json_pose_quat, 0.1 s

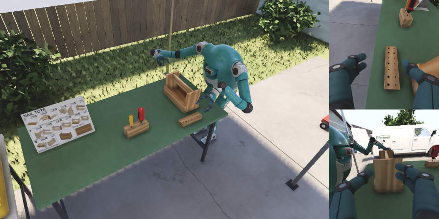R 432 -327 224, 4 100 -1, 100 -4 0, 50, tips 0 -34 145, 12 33 146, -12 33 146. L 508 291 173, 78 -2 -62, -1 -100 1, 80, tips 0 49 145, 12 -48 147, -12 -49 147. Base. Camera 1552 1174 1359, -44 -58 -68, -82 57 5
{"right": {"position": [0.432, -0.327, 0.224], "rotation": [0.488, -0.514, -0.491, -0.507], "gripper": 0.050, "thumb": [0.000, -0.034, 0.145], "index": [0.012, 0.033, 0.146], "middle": [-0.012, 0.033, 0.146]}, "left": {"position": [0.508, 0.291, 0.173], "rotation": [0.007, 0.900, -0.005, 0.436], "gripper": 0.080, "thumb": [0.000, 0.049, 0.145], "index": [0.012, -0.048, 0.147], "middle": [-0.012, -0.049, 0.147]}, "base": [0.000, 0.000, 0.000]}

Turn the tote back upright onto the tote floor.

{"done": true}
